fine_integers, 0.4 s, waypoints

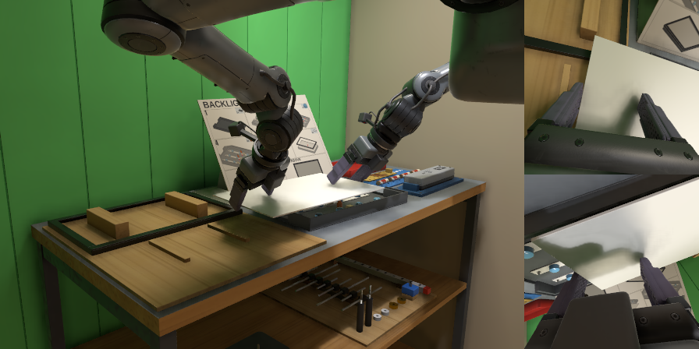R 504 -266 80, 63 12 -77, 7 97 21, 81. L 548 7 80, 60 -21 -77, -7 -97 21, 81. Base. Camera -152 641 342, 71 -67 -22, -69 -73 0
50375,-26601,7998,1759,24556,2341,8096,54787,707,7984,27606,-41,9393,8067,0,0,0

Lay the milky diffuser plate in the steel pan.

49927,-33671,6956,1863,24540,2298,8043,54552,-6960,7017,27531,-155,9343,8013,-2,-5,0
